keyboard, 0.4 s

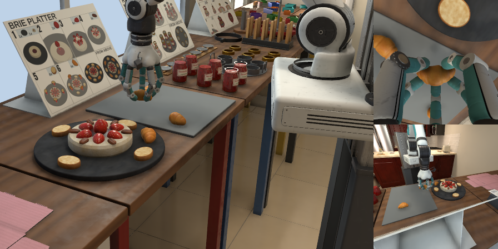R -112 470 1287, 0 100 0, -59 0 81, 37, tips 0 -29 146, 27 -9 146, 17 24 145, -12 17 146, -28 -9 145. Camera 1413, 2 40 92, 100 -4 0

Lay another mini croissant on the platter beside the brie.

> a77 r2 s52 q10 x14 index 0 1 1
